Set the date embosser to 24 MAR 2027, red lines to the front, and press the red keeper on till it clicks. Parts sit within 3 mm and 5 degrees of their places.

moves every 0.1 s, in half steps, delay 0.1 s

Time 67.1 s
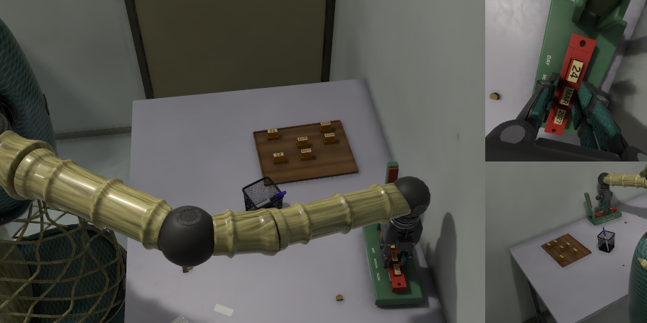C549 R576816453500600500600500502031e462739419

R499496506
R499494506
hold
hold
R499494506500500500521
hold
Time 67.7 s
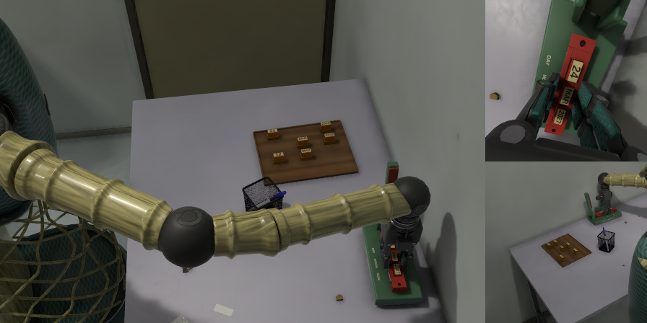C549 R576816453500600500600500502031e462738419

hold
hold
R498492500
R498478500
R491454502499500498508
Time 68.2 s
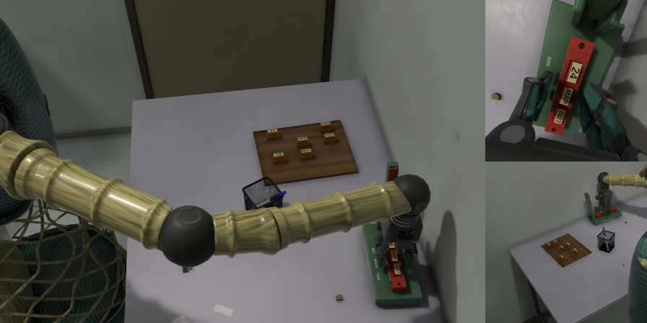C549 R576815453500600500600500502052e462738419

R481430503498500491500e477472459
R462426505498500483531
R441438504498500475500
R426454509497500470532
R421460510495500468500e422492407
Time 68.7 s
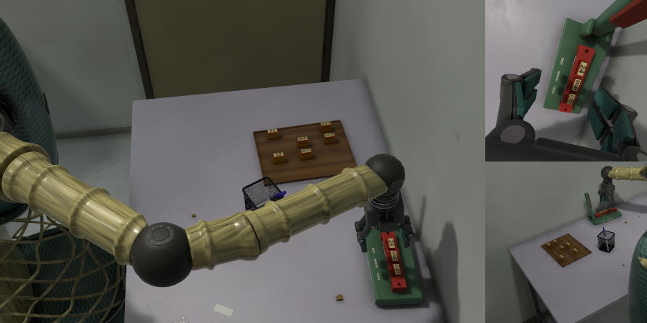C549 R568800454513599498599487502084e452730404

R430466510497500470518e430502423
R449476506499500479500
R470486505498500489500
hold
R498500501500500500500
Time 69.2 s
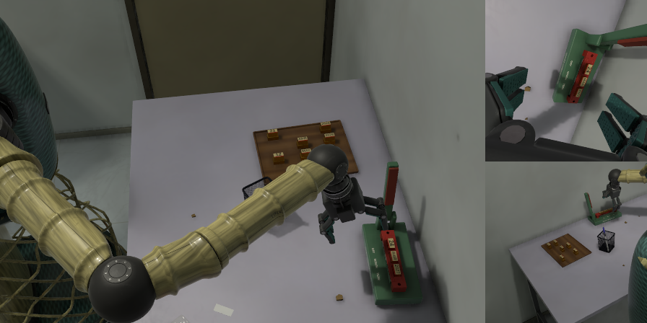C549 R552792456536593495593464503112e436729386

hold
hold
hold
hold
R500500502
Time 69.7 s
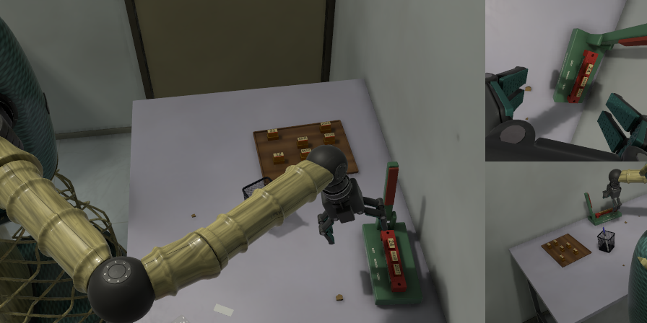C549 R551792456536593495593465503112e436729386

hold
hold
hold
R500498500
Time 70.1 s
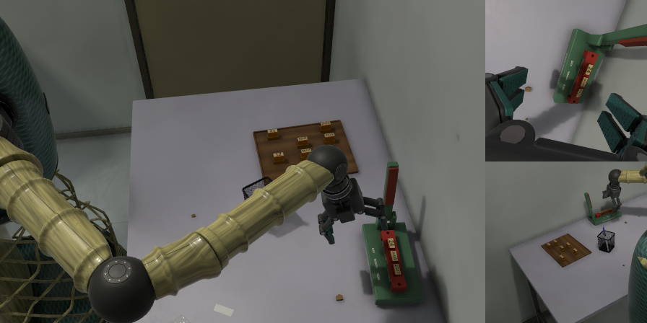C549 R552792456535593495593465503112e436729386

done
